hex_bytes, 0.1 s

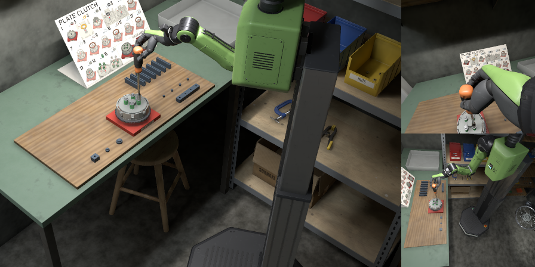R -178 1155 1613, -61 74 -28, -42 -1 91, 21, tips 16 27 124, 21 63 125, 6 64 123, -10 43 55. Base. Camera 2317, 3 69 73, 100 -4 0

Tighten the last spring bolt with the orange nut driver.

8078057F27FB7F77F8EF4800800800800800800800800800800800800800800800
